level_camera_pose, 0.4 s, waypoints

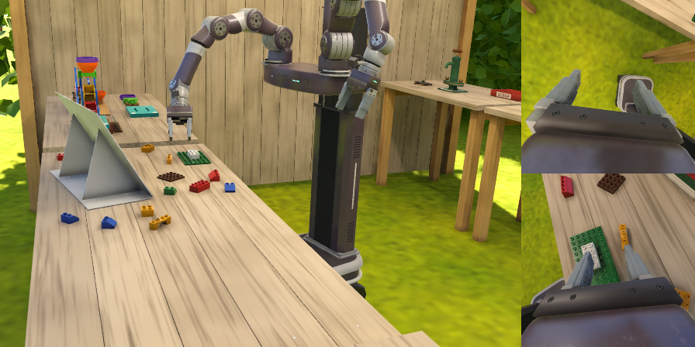R -285 463 1965, 10 70 -70, -99 0 -15, 56. L 289 300 1695, -38 92 -9, -47 -10 88, 94. Base. Camera 543, 1 29 96, 100 -3 0
R429616741510570430401500485056 L572575674462592491453490588094 B500500500

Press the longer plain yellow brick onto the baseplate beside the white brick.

R398616756479569431404500529056
